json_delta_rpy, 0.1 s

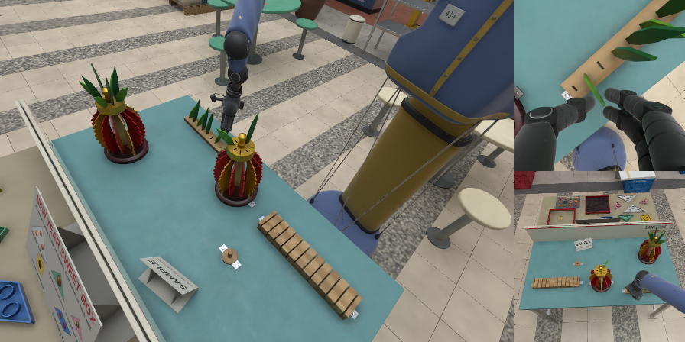R 733 -353 82, 13 -3 -99, -47 -88 -3, 12, tips 0 -18 177, 15 17 178, -15 17 178. Base. Camera 1063 436 813, -37 -54 -76, -90 43 13

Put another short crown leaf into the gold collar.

{}
